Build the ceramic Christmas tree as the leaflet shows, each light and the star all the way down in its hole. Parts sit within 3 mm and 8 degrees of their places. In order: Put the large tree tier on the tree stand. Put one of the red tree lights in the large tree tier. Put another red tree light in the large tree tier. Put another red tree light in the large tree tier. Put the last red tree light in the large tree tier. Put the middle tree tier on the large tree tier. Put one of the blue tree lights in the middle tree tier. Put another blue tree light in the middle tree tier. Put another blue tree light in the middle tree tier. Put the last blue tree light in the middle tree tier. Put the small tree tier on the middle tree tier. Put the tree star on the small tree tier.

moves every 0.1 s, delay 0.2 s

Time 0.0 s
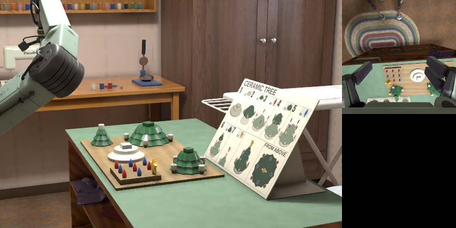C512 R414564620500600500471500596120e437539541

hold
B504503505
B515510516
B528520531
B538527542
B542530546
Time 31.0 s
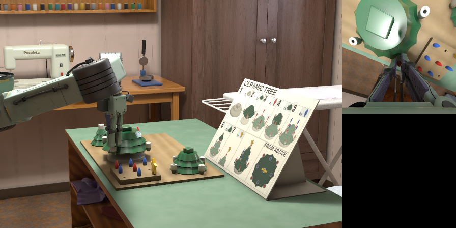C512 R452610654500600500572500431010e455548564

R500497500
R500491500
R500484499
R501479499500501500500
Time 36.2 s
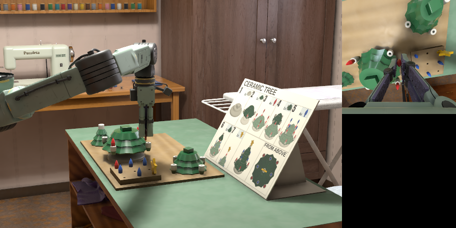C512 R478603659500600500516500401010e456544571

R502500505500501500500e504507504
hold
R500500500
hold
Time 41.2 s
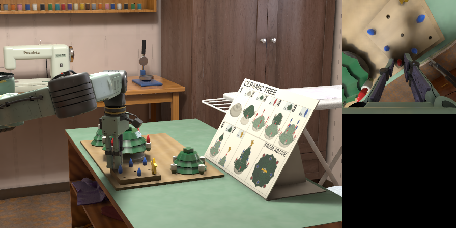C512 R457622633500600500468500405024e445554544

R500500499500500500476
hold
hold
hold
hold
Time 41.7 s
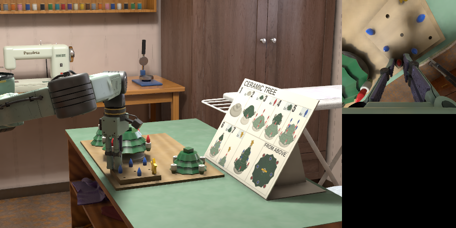C512 R457622633500600500468500405018e444554544

hold
hold
hold
hold
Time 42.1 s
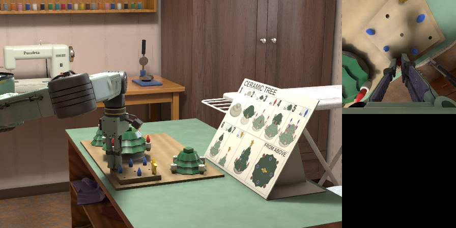C512 R457622633500600500468500405010e444554544

R500495500
R500489500
R500481501500501500500
R500474503500503500500
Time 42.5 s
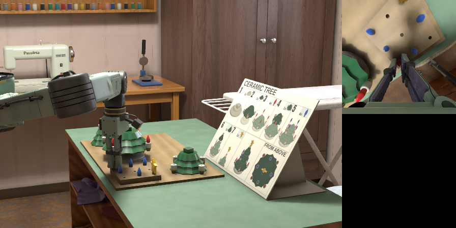C512 R457621633500600500468500405010e444554544

R497466510500505500500
R494461518500507500500
R491464529500508500500e515487527
R489471539500508501500e524496536
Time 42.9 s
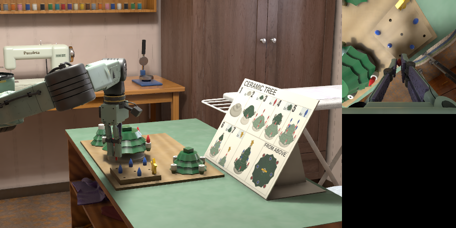C512 R457610635500600500464501407010e443548545

R487482546500508501500e526495544
R486489549500508500500e527501549
R485496550500508500500e524502550
R485502550501508500500e517496550
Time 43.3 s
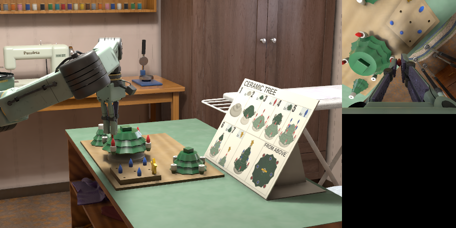C512 R452598650500600500453500412010e451543559

R486507545500508500500e511493545
R488509539501507500500e511503540
R491510532501506500500e513516533
R493510525501504500500e510515526
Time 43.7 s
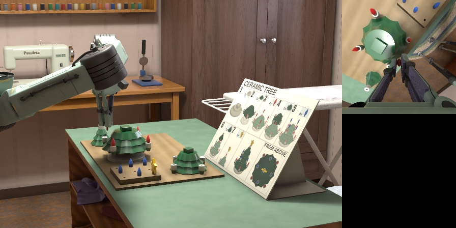C512 R445598670500600499443499418010e458542581

R495508515500503500500
R498505509
R499502504
hold
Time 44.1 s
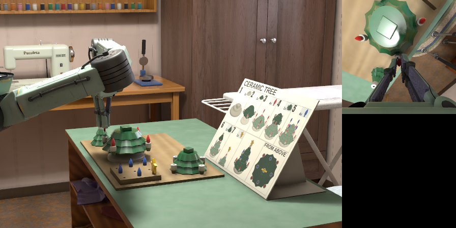C512 R442602680500600499438499422010e462546592

hold
hold
R500504500
R500509500
R500511501
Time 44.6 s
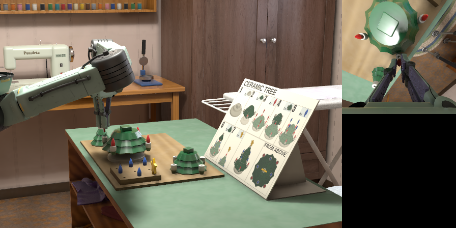C512 R441602681500600500437500422010e462546593

R501511501
R501510500
R500510499
R500508500
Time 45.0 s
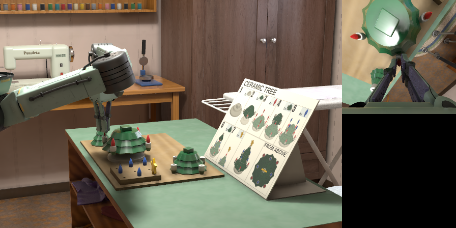C512 R442606682500600500438499422010e462548594

R500506500
R500504500
hold
R500500500
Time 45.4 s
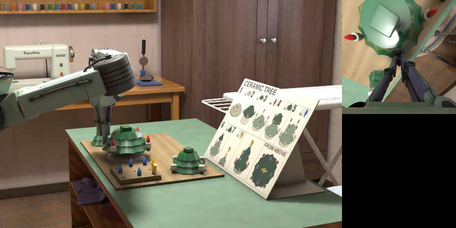C512 R442610681500600500438499422010e463549594

hold
R500500500500500500510
R500500500500500500509
hold
hold
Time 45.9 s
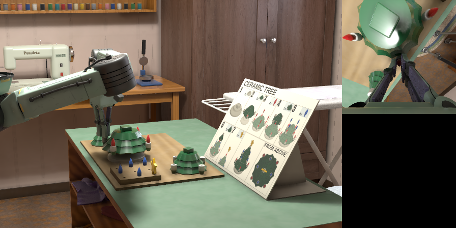C512 R442610681500600500438499422010e463549594

R500499500
R500494500
R500488500
R501478500500497499500
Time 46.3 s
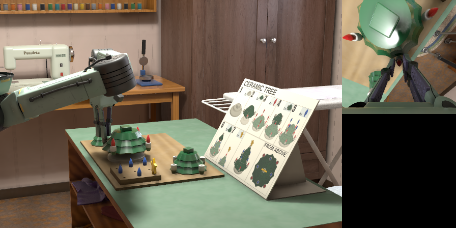C512 R442610681500600500438499422019e463549594

R503470498500494500523
R512470493500489500500
R522476487500484500500e500504486
R530486483500482500500
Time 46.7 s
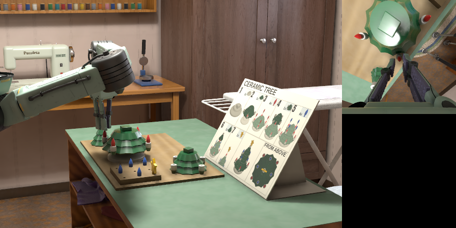C512 R442602681500600500441500419020e461546593

R533494482500481500500
R535499481500481500500
R534501480500481500500
R534504480500482500500
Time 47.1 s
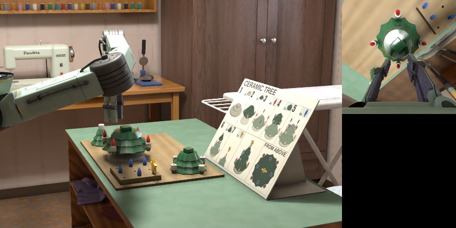C512 R453595675500600500462500407042e462549586

R534505480499482499500e497504484
R534506481499481499500e495497485
R534506481500481499500e496500486
R534507481500482500500
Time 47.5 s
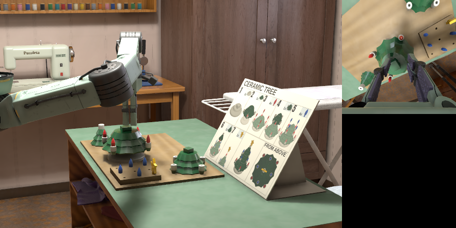C512 R468596667499600500488500401042e462553579

R534508481500481500500
R534508481500481499500
R533508481500481499500e497502490
R534508480500481499500e496495492
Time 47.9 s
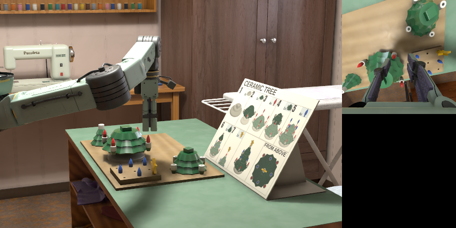C512 R482599660499600500516500401042e461555574

R534507480500481499500e498498495
R533507481500482500500
R533507482500482500500
R530505483500484499500
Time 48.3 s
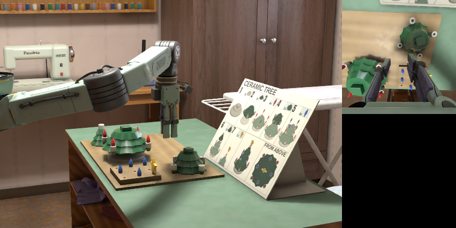C512 R497602652500600500542500409042e460556571

R524503486500486499500
R517502490500490499500
R511501494500494499500
hold
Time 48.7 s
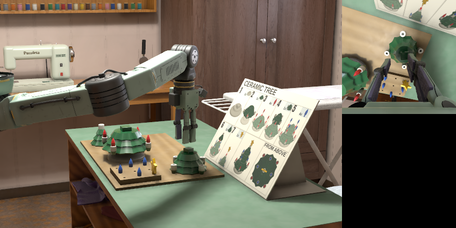C512 R509604645500600500562501421042e460558570

hold
R500500500499500500500
hold
hold
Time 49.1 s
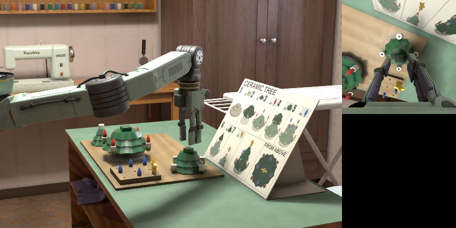C512 R512604643500600500566500425042e461559571

R499505500500500500496
R499511500
R499516500
R500516500
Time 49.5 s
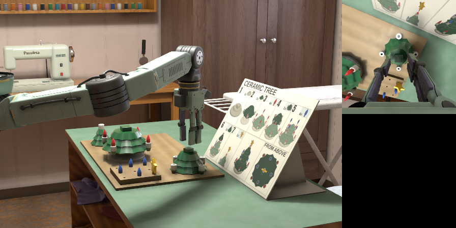C512 R512605643500600500566500425041e461559571

R500513500
R500509500
R500505500
hold
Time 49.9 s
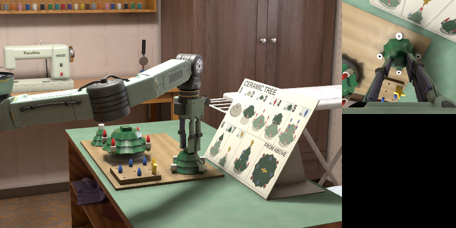C512 R512611643500600500566500425038e461562570

hold
R500500500500500500462
hold
hold
hold
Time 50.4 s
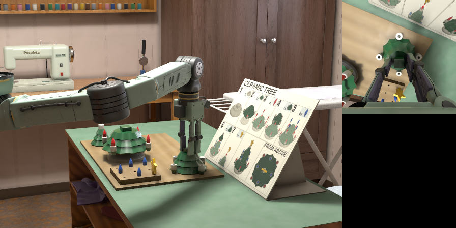C512 R512612643500600500566500425038e461562570

hold
hold
hold
hold
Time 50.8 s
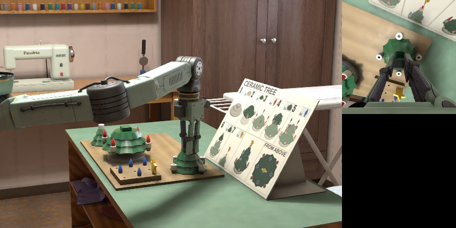C512 R512612643500600500566500425024e461562570

R500497500
R500491500500501500500
R496481502501502500500
R490471506500504500500
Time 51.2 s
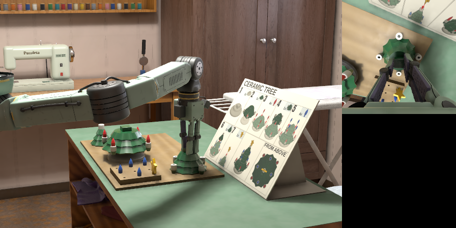C512 R512612643500600500566500425023e461562570

R482465511500506500500
R473462517500507500500
R466464520500507500500
R462467523500507500500
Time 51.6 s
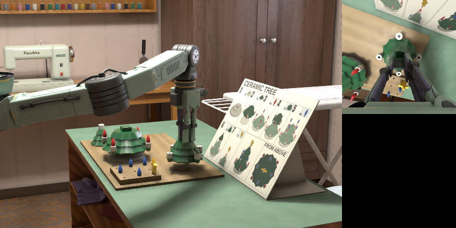C512 R508602646500600500562500421023e460557571

R460472524500507501500
R459475525500507501500
R457478526500508500500
R456482526500508500500
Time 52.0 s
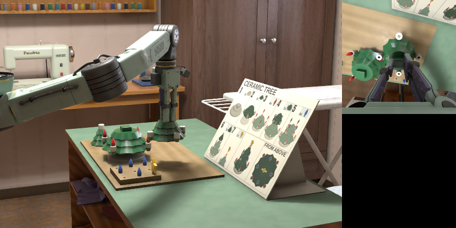C512 R493588654500600500553500415023e459548573

R456487527500507501500
R460493525500506501500
R466500521500506501500
R473504516501505500500e502499510
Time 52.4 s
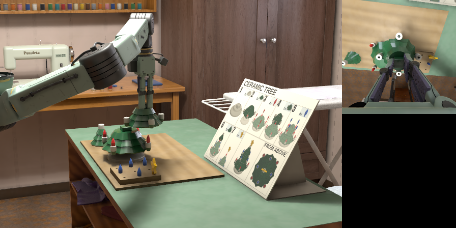C512 R472580666500600500543500409023e457540581

R481506511501503500500e502502507
R488506508
R494503504500501501500
R498501501
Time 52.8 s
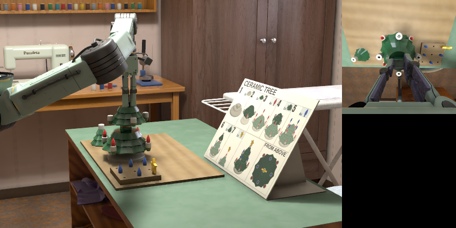C512 R462582672501600500537500407023e457539583

R500500500
hold
hold
R500503500
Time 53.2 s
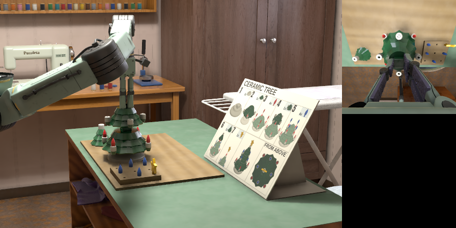C512 R460583673500600500536500407023e458539584

R500507499
R501510499
R501510500
R500509501
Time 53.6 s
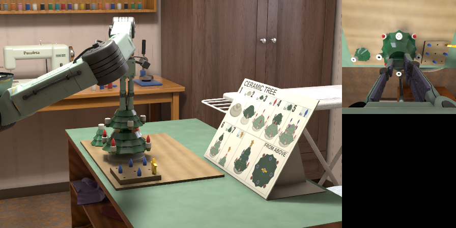C512 R461586673500600500536500407023e458540584

R499507500
R499504500
hold
R500500500
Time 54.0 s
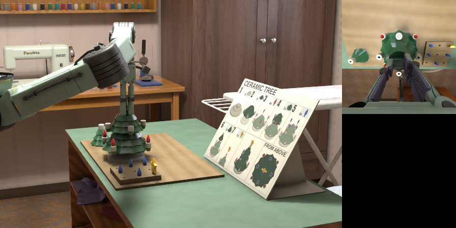C512 R460589673500600500536500407023e458542584

hold
R500501500500500500510
hold
hold
hold
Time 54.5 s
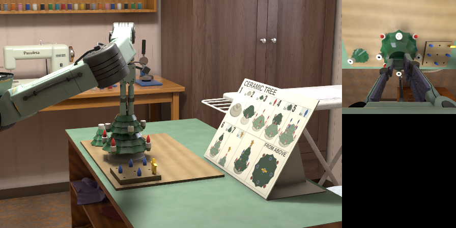C512 R460589673500600500536500407024e458542584

R500500500
R500495500
R500489499500500500494
R500483496
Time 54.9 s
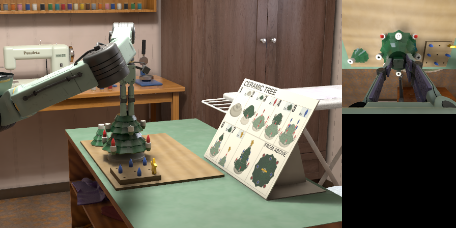C512 R460589673500600500536500407033e458542584

R500481491500501500500
R500488478500503500500
R500500465500503500500
R500512456500504500500
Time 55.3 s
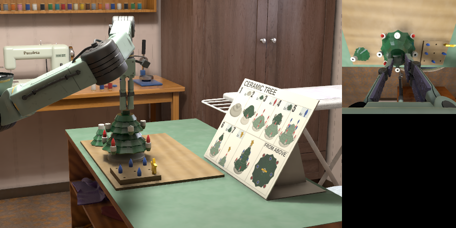C512 R460583671500600500536500407027e457539582

R500519453500504500500
R500525452500504500500
R500528453500504500500e485522455
R500532455499505501500
